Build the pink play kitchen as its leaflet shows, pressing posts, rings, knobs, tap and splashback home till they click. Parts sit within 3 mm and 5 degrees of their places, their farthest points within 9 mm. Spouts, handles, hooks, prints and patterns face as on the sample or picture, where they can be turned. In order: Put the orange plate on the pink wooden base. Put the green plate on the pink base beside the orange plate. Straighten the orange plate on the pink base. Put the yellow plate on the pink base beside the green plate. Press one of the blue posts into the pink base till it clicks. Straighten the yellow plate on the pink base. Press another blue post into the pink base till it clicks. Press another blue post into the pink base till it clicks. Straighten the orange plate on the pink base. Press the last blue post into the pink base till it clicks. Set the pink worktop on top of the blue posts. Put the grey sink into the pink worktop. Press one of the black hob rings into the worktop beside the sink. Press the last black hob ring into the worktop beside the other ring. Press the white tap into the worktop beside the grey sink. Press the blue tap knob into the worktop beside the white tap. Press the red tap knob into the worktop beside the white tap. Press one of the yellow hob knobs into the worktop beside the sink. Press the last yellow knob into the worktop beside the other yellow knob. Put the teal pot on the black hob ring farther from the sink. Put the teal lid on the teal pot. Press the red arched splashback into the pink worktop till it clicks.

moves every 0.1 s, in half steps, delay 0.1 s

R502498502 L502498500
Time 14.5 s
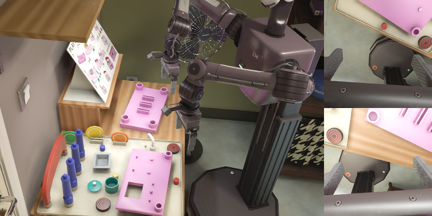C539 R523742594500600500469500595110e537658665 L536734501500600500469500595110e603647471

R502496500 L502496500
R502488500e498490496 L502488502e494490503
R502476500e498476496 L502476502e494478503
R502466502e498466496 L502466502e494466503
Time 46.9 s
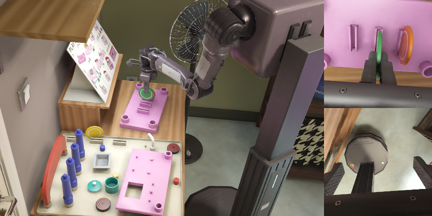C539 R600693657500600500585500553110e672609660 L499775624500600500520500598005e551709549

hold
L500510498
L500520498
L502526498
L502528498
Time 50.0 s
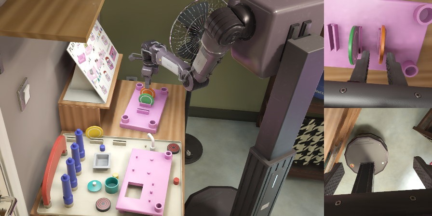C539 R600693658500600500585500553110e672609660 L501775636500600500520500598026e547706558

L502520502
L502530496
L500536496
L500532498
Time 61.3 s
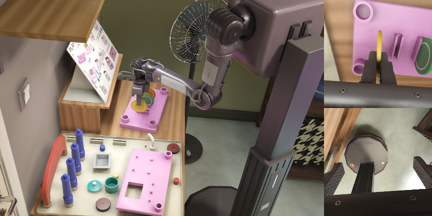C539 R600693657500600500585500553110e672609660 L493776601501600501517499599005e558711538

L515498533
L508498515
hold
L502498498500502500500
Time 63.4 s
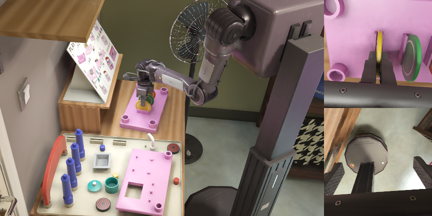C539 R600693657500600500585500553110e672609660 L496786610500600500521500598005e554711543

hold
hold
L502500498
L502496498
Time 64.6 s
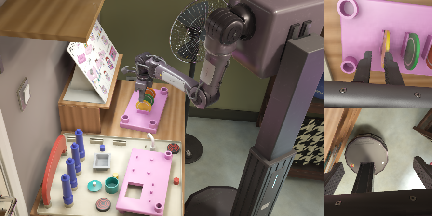C539 R600693657500600500585500553110e672609660 L493774605498600501518500598027e556711539

L449480417501486508500
L447480413501484508500
L447480413501484510500
L447478413501484510500
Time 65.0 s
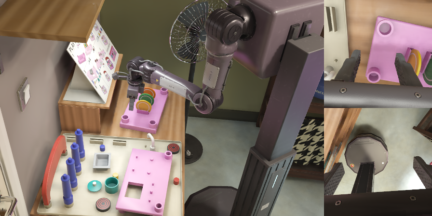C539 R600693657500600500585500553110e672609660 L482770587492600501506499600054e558712532

L443478415499484510500
L441478415499482510500
L437478418499482510500
L434478420499484510500
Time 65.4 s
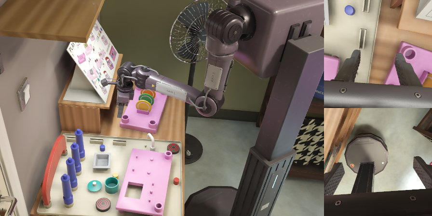C539 R600693657500600500585500553110e672609660 L469765568485599500493499600054e559711529

L432478424497484510500
L430478425497482510500
L428478427497482510500
L429478429497484508500
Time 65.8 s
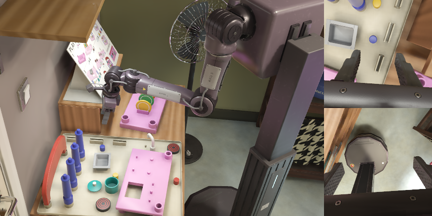C539 R600693657500600500585500553110e672609660 L454760551478597496480500598054e554711528

L433480434499486508500
L440482444499488508500
L456486458499490506500
L475490472498494504500
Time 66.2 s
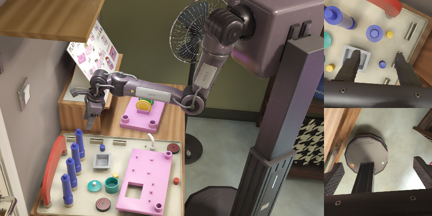C539 R600693657500600500585500553110e672609660 L439757538473596492471500596054e544710528

L491494487
hold
hold
hold
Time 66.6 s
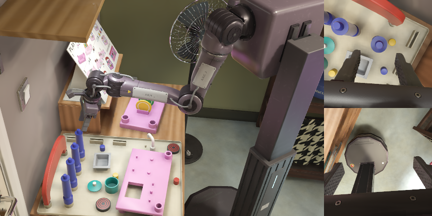C539 R600693657500600500585500553110e672609660 L437756536472596491469500595054e542709527

L498514498e491498493
L492532499
L485550495
L481562494
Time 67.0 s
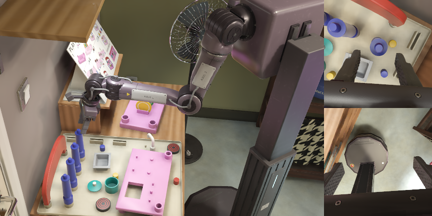C539 R600693657500600500585500553110e672609660 L435761536472596491469500595054e541709527

L483566492
L485560493
L489544495
L494526497
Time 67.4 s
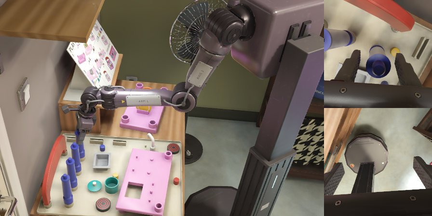C539 R600693657500600500585500553110e672609660 L431775534472596491469500595054e536707528

L500510498
hold
L504498500
L504498500500498500466
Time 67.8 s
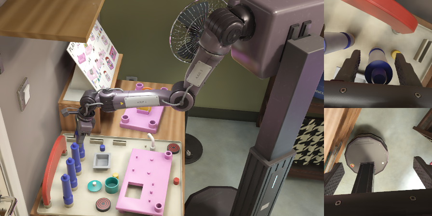C539 R600693657500600500585500553110e672609660 L430778534472596491469500595054e534706528

hold
L502498500500500500500
hold
hold
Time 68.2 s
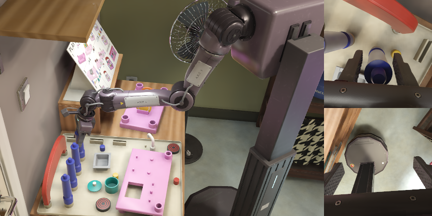C539 R600693657500600500585500553110e672609660 L430778534472596491468500595047e534706528

hold
hold
hold
L502480498
L504462500
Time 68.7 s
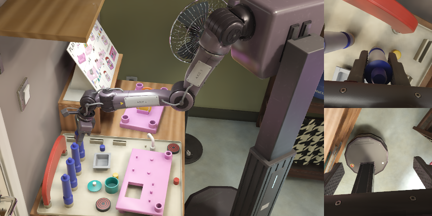C539 R600693657500600500585500553110e672609660 L430778534472596491468500595031e534706528

L513456509500502500500
L526456519500504502500
L548456535500506502500
L566456552500510504500
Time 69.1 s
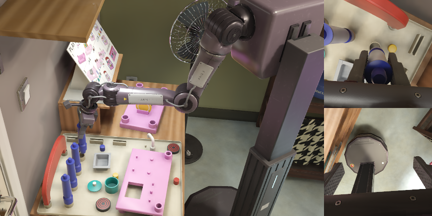C539 R600693657500600500585500553110e672609660 L432770536471595491470500595031e538708528

L575460563500512504500
L577464567500512504500
L575470571500514502500
L574476575502516502500
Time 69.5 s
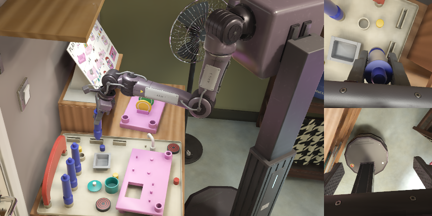C539 R600693657500600500585500553110e672609660 L450760551467594494479499598031e552711525

L570484579502518502500
L567490586502518502500
L559494591502520502500
L554496593500522500500
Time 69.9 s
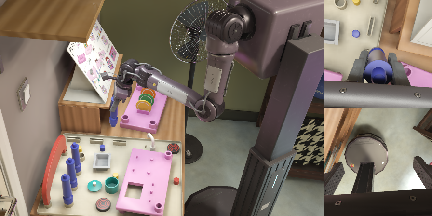C539 R600693657500600500585500553110e672609660 L463757567466594499491498600031e558710519

L546496598500524500500
L538496601500524498500
L532488603500526496500
L527480604500528496500
